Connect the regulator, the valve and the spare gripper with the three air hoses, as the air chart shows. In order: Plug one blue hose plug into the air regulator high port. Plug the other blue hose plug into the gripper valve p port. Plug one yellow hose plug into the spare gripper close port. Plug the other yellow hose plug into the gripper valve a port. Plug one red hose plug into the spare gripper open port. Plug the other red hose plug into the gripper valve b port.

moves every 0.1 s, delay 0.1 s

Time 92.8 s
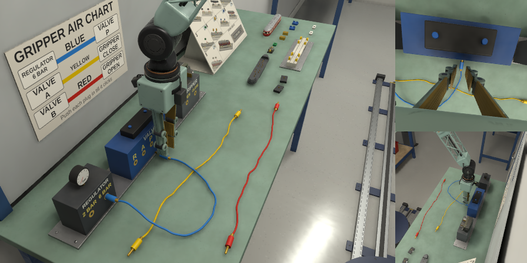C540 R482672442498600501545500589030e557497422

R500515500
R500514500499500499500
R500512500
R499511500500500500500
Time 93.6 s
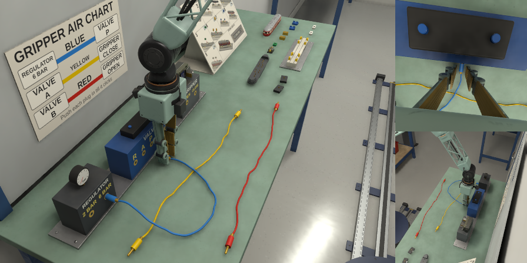C540 R482681442499600500545500589030e553503423

R500500500500500500470
hold
hold
hold
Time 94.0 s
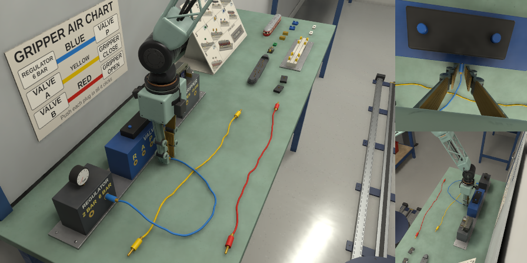C540 R482681442499600500545500589014e553503423

hold
hold
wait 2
R500495500
R501489498
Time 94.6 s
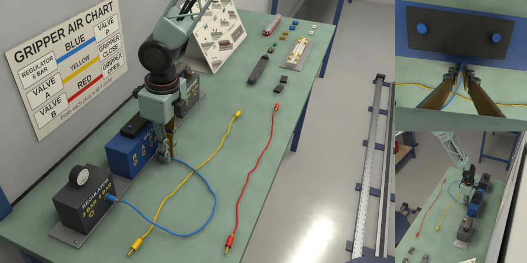C540 R482681442499600500545500589013e553503423

R504480494499500498500
R507476490498499496500
R506479490498499495500
R503484493498499495500
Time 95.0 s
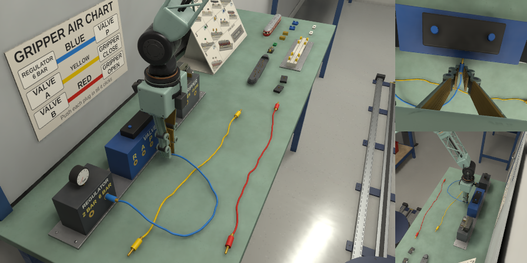C540 R484672440501600499544500590013e557497421

R499492497498499495500
R497497500
R498500501499500499500
hold
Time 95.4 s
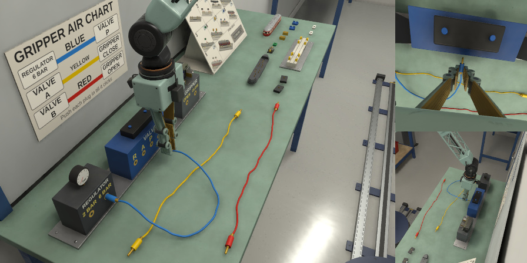C540 R484669438507600497543500590013e556498421

hold
hold
R498501500
R496501501
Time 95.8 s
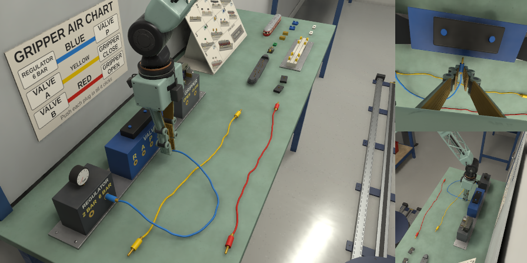C540 R484669439506600497543500590013e556498421

R494501503
R493500504
R492500504
R492500504
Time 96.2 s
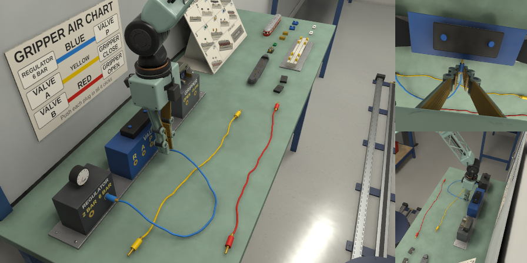C540 R481669440507600497543500590013e555499422

R492500504
R490500504
R489501505
R490501505
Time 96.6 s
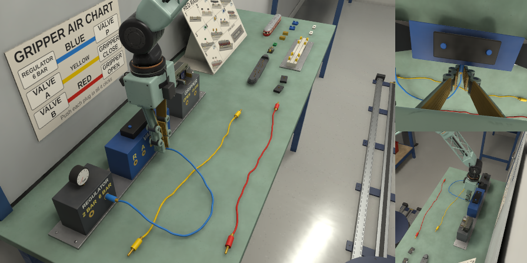C540 R478669441507600497543500590013e553503423

R490501505
R490501505
R492501503
hold
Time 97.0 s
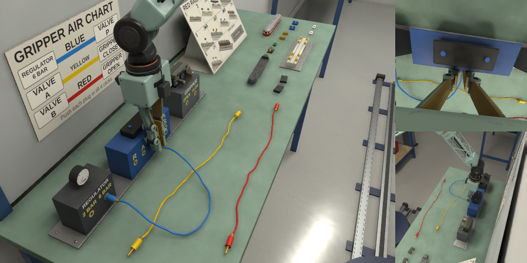C540 R476669442508600496543500590013e552504423

hold
R497501502
R499501500
R501501500
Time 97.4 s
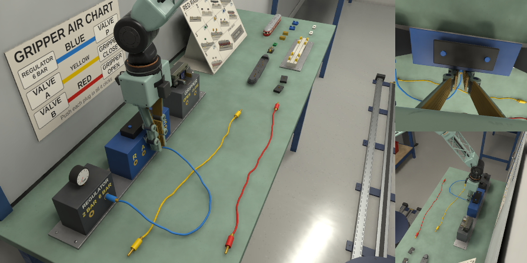C540 R476669442507600497543500590013e553503423

R502501499
hold
hold
hold
R502500499499500499517
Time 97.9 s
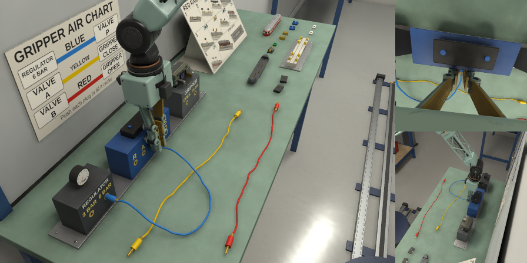C540 R476669442506600497543500590013e553502423

hold
hold
hold
hold
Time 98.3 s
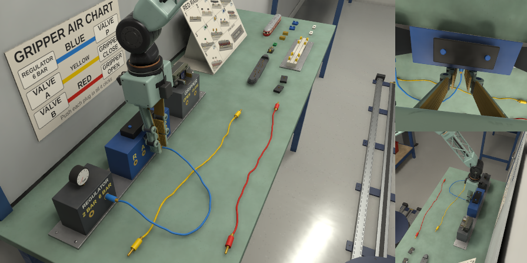C540 R477669442506600496543501590030e553503423

hold
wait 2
R502495499
R505490499
R508484499501502500500
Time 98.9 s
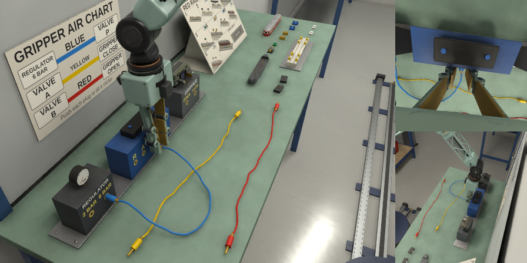C540 R477667441507600496543501590030e554501423

R510483500501505500500
R514488505500510500500
R516493511500515500500
R520499517500517499500
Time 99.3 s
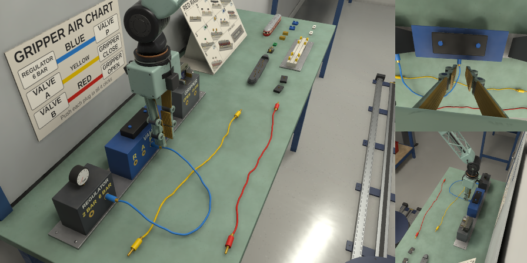C540 R482662443505600497553500585030e558495422

R523499521501518499500
R526500525501518499500
R527500526501518500500
R528500526501519500500
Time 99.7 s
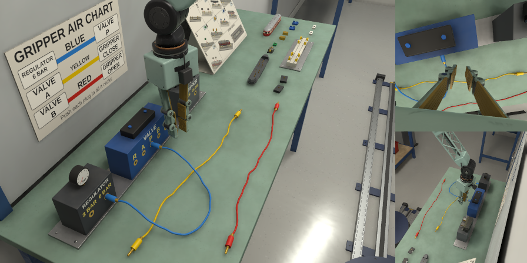C540 R492662452504600496573499568030e563491428

R529499525501518499500
R529499526501518499500
R528501526501518499500
R529500526501518499500
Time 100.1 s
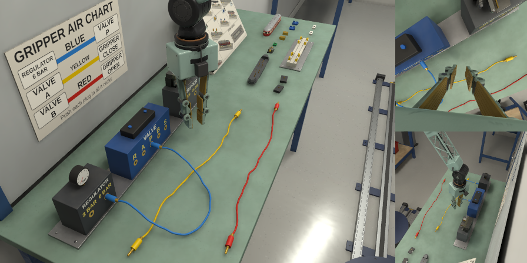C540 R504662463503600496589499545030e570487436

R529500526502518499500
R528500526502518499500
R528499526501518499500
R528500526501518499500
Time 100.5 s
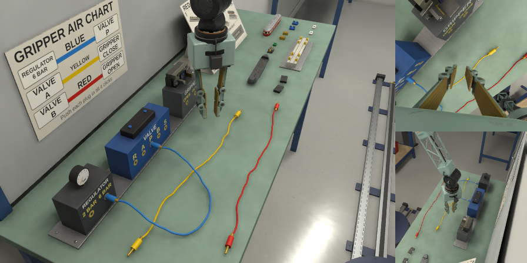C540 R517662474501600497598499519030e577483443

R528500526502518499500
R529500525502518499500
R527500525502518499500
R525503523501518499500
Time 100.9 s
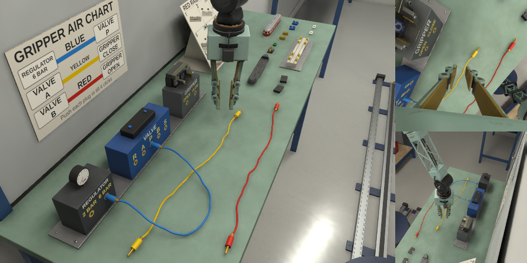C540 R530662486500600498599499489030e586480452

R522507520501519499500
R517514516502518499500
R513518512502517499500
R508518507502515499500
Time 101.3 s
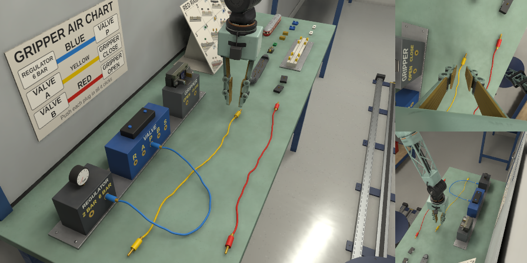C540 R538667493500600499593499462030e588482458

R504515504501512500500
R502510501501508500500
R501507501501504500500
R500503500
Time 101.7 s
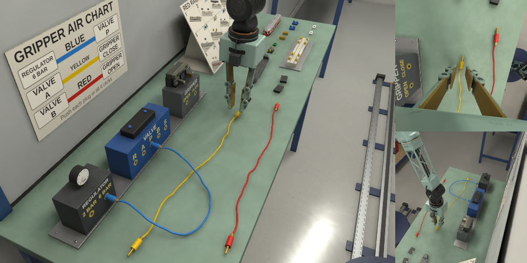C540 R539672495500600499587499450030e586485460

hold
hold
hold
R500505500
R500510499
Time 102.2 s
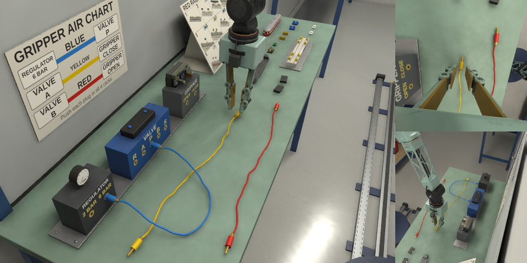C540 R539672494500600500587500450030e586485460

R500515500
R500514500
R500513500
R500511499
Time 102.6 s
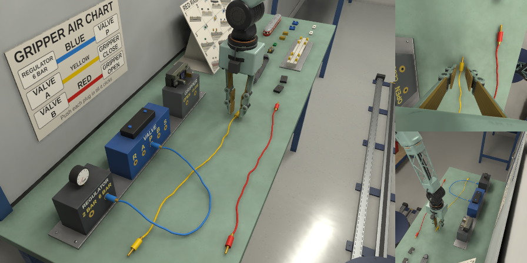C540 R539679494500600500587499450030e583489462

R500507500
R500504500
hold
hold
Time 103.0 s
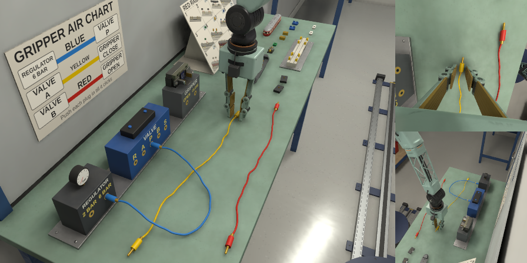C540 R539681494500600500587500450030e582491463

hold
R500500500500500500470
hold
hold
hold
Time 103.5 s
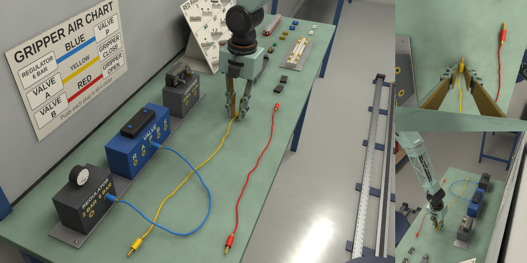C540 R539681494500600500587500450014e582491463

hold
hold
hold
hold
R500493500
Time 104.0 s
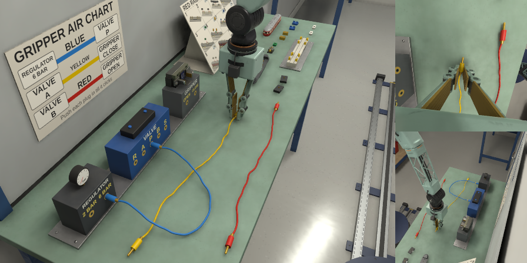C540 R539681494500600500587500450013e582491463

R500485500500499500500
R499476501500494500500
R497472502500489500500
R496475502500485499500
